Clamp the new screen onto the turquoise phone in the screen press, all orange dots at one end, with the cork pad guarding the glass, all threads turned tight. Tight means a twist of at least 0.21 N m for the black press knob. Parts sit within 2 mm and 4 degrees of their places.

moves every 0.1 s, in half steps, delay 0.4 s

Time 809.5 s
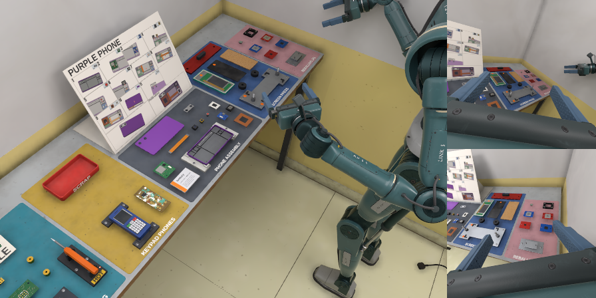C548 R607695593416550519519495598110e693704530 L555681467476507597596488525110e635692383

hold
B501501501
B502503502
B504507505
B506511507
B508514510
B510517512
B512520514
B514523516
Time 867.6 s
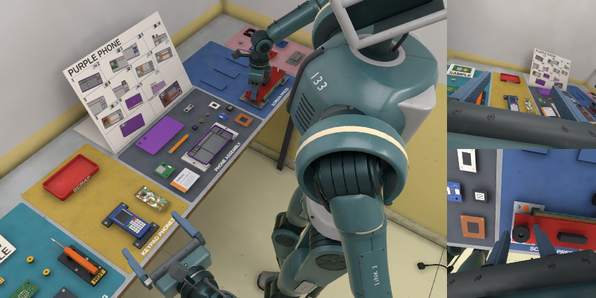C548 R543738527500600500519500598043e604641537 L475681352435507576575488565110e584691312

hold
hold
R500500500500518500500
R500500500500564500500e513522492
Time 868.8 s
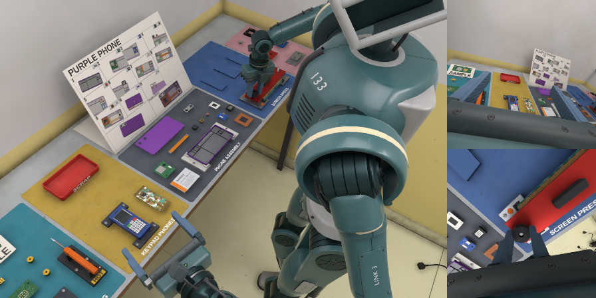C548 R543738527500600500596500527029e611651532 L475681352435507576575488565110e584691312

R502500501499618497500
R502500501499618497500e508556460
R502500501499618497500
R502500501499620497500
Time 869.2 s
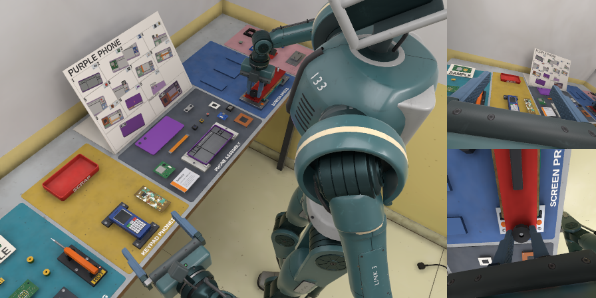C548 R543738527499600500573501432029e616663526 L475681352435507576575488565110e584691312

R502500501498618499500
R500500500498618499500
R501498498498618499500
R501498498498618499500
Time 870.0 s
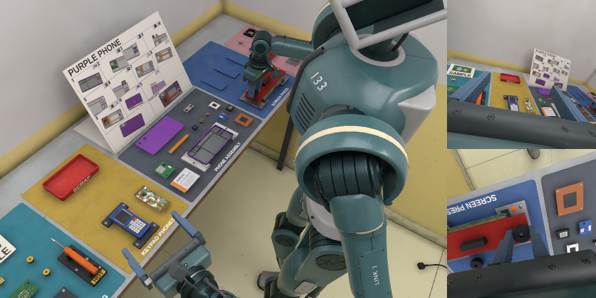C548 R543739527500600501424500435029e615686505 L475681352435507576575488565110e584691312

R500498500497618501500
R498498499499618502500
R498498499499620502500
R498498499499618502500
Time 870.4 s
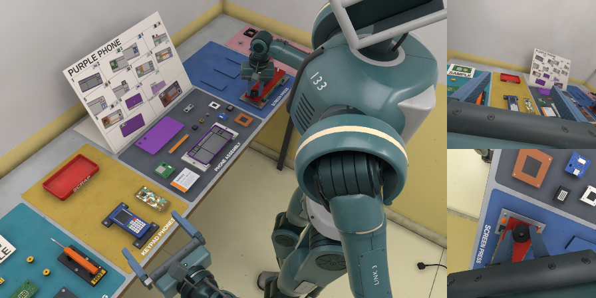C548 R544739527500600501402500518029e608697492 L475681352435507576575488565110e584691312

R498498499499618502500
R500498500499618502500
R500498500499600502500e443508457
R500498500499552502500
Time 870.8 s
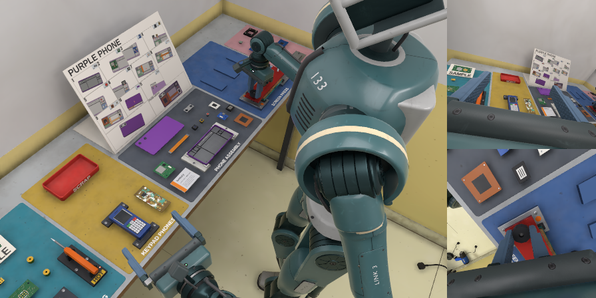C548 R544739527501600500453500588029e596704477 L475681352435507576575488565110e584691312

hold
hold
R498498499500500500500
hold
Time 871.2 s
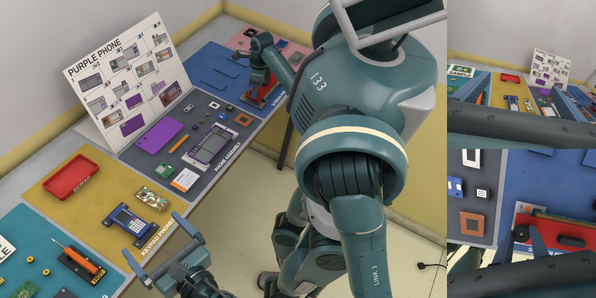C548 R544739527500600500520500598029e585706468 L475681352435507576575488565110e584692312

hold
hold
R500498500499500502514
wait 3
R499500502500496500500
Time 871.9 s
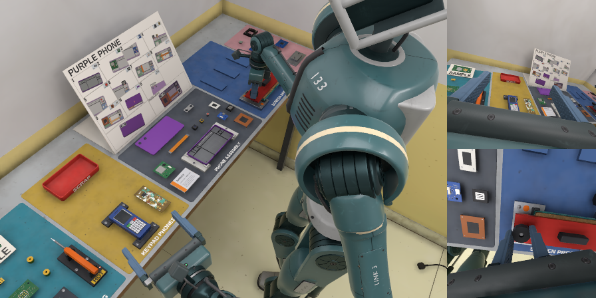C548 R544739527500600500520500598029e585706468 L475681352435507576575488565110e584692312

R499500502502460501500
R500500500502412501500
R500500500500388500500e568488555
R500500500500382500500
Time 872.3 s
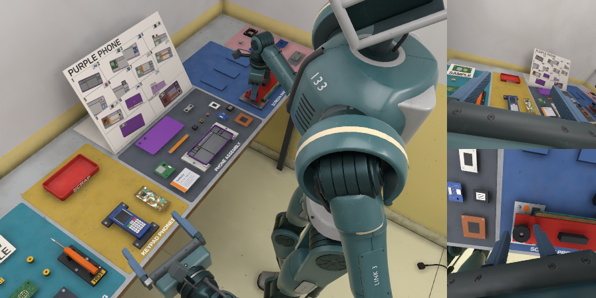C548 R544739527500600500520500598043e585706468 L475681352435507576575488565110e584692312

R500500500500382500500
R501500498500382500500
R500500500500380500500
R500500500500380500500e550460568
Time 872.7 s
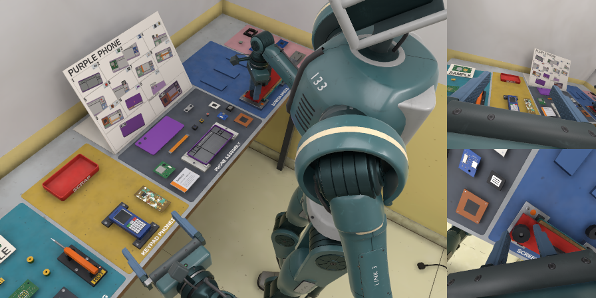C548 R544739527500600500456500590043e598703479 L475681352435507576575488565110e584691312

R500500500499382502500
R501500498499382502500
R500500500500382500500
R500500500500380500500
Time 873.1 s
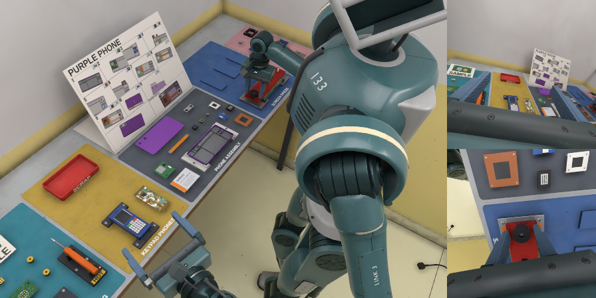C548 R544738527500600500402500521043e609696492 L475681352435507576575488565110e584692312

R500502500498382499500
R500500500500382500500
R500500500500380500500
R500500500500382500500
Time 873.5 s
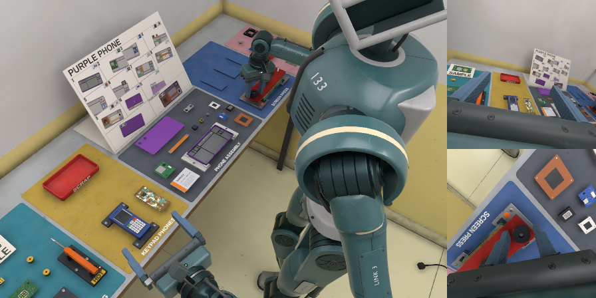C548 R543739527500600500430500428043e616686506 L475681352435507576575488565110e584692312

R502500501499382502500
R500500500497382501500
R500500500500382500500
R500500500500382500500
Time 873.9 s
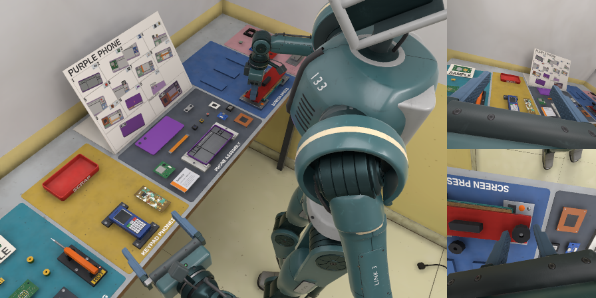C548 R543739527500600500501500400043e617673518 L475681352435507576575488565110e584692312

R500500500500382500500e485452531
R499500502500382500500
R500500500499382502500
R500500500497382501500
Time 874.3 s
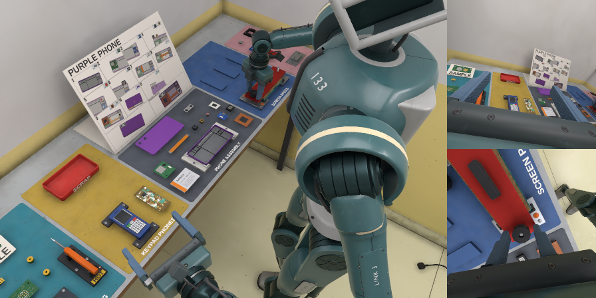C548 R543739527500600500585500448043e615661527 L475681352435507576575488565110e584692312

R500500500500380500500e478456522
R499500502500382500500
R500500500500382500500
R499498502499386502500e482472510
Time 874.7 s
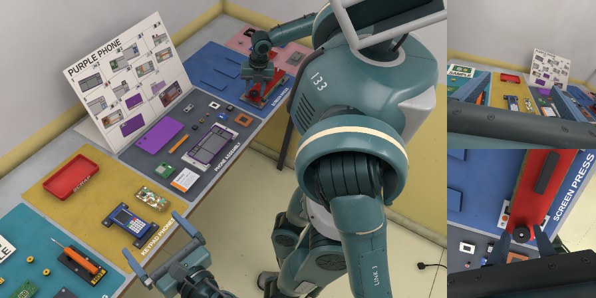C548 R543739527500600500597500523043e610650533 L475681352435507576575488565110e584691312

R500498500497422501500
R500500500500470500500
hold
hold
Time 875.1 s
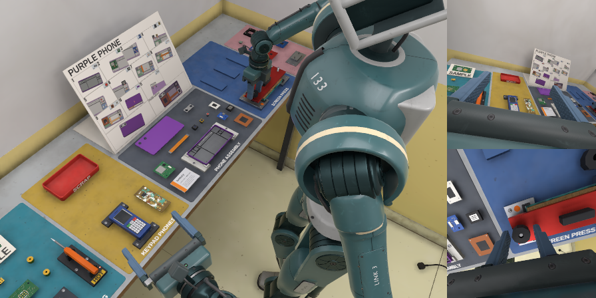C548 R543739527500600501542499591043e605642537 L475681352435507576575488565110e584692312

R500500500500500500477
hold
hold
hold
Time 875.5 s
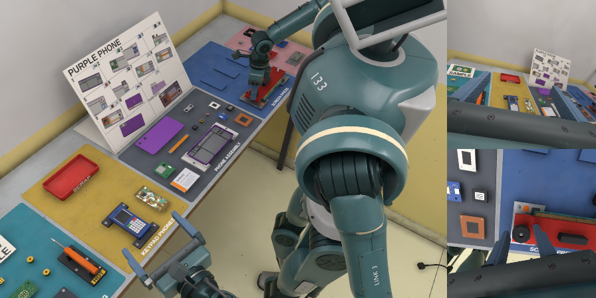C548 R543739527500600501520499598043e605642537 L475681352435507576575488565110e584692312

R500500500500504500500
R500500500500540500500
R500500500500586500500
R500500500500610500500
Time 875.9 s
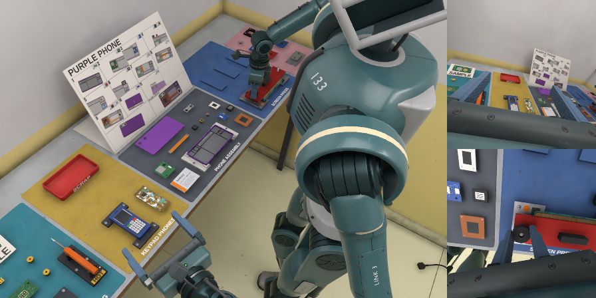C548 R543739527500600501519500598029e605642537 L475681352435507576575488565110e584692312

R500500500500616500500e520538484
R500500500501616498500
R500500500501616498500
R500500500501616498500e524548474
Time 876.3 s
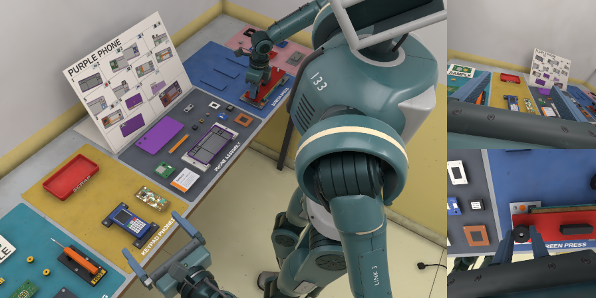C548 R543739527500600500558500582029e607645536 L475681352435507576575488565110e584692312

R502500501501616498500
R502500501501616498500
R502500501501614498500
R502500501499614497500e513554464
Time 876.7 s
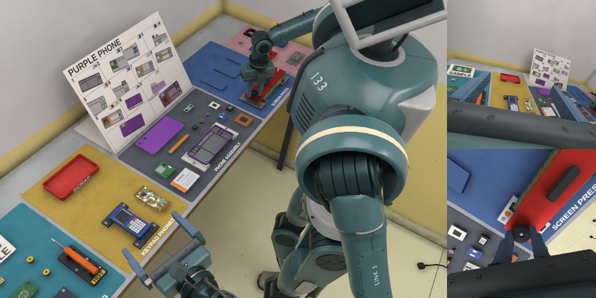C548 R543739527500600500600500508029e612654531 L475681352435507576575488565110e584691312

R502500501499616497500
R502498501499616497500
R502498501498614499500
R500498500498616499500
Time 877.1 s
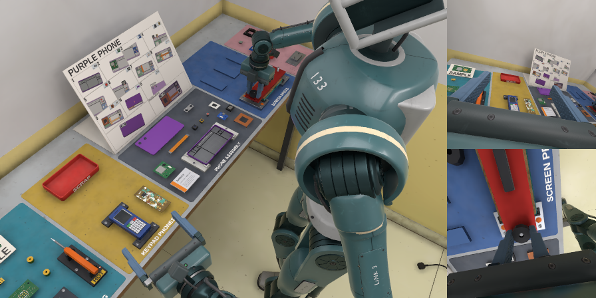C548 R543739527500600500571500429029e616666523 L475681352435507576575488565110e584691312

R501498498498616499500
R501498498498614499500
R501498498498616499500e484556442
R501498498498614499500
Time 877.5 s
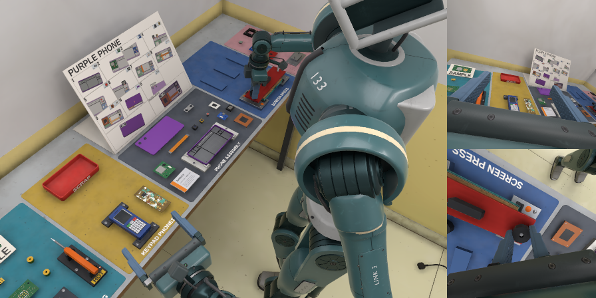C548 R543739527500600500490500400029e617677514 L475681352435507576575488565110e584691312

R501498498497616501500
R501498498497614501500
R501498498497614501500
R500498500497614501500
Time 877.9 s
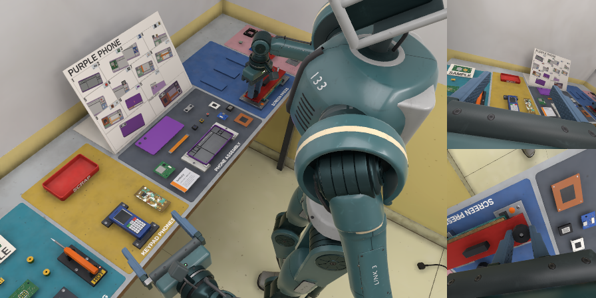C548 R544739527500600501412500453029e614689502 L475681352435507576575488565110e584691312

R500498500499614502500
R498498499499616502500
R498498499499614502500
R498498499499604502500e449518451
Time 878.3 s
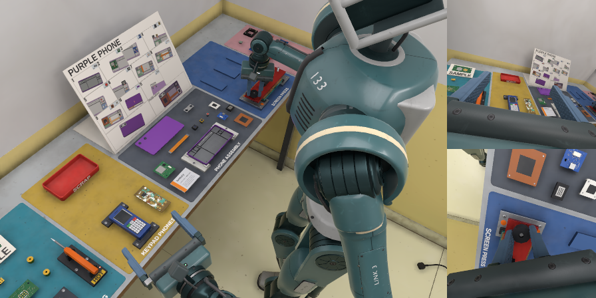C548 R544739527500600500407500537029e606698489 L475681352435507576575488565110e584691312

R500498500499590502500
R500496500499568502500
R500496500500552500500
R500496500500538500500
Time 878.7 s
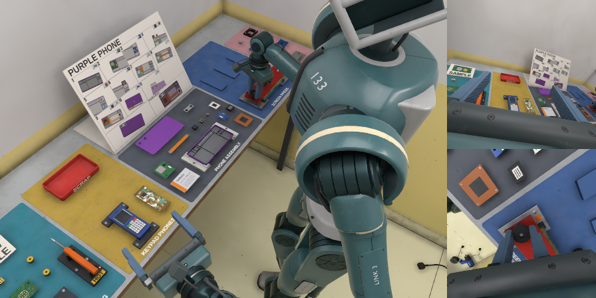C548 R544739527500600500467500594029e595704476 L475681352435507576575488565110e584691312

R500496500500528500500
R500496500500518500500
R500496500500512500500
R500496500500508500500
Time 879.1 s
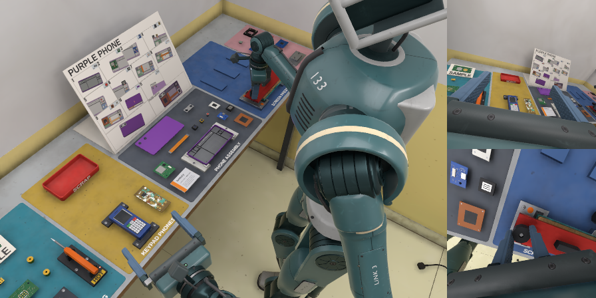C548 R544739527500600500504500600029e588705470 L475681352435507576575488565110e584691312

R500500500500500500500
R500500500500498500500
hold
hold
